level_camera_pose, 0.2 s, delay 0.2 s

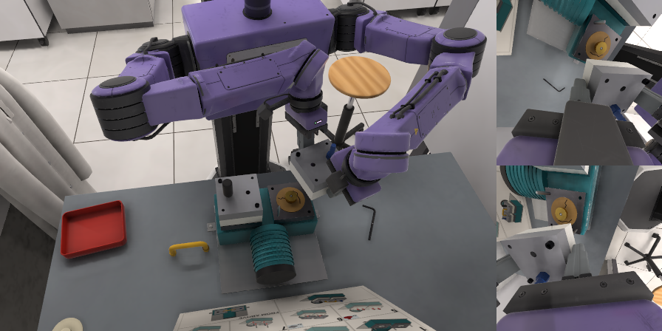R 128 620 483, 11 96 -24, -41 27 87, 0. L 179 617 375, -11 96 24, -41 -27 87, 0. Base. Camera 807, -1 81 58, 100 1 0
R532655371511596476459527587000 L545654344489596524459473587000 B500500500

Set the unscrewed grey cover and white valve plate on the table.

R546654372523595479431531566000 L564654355478595521432469567000
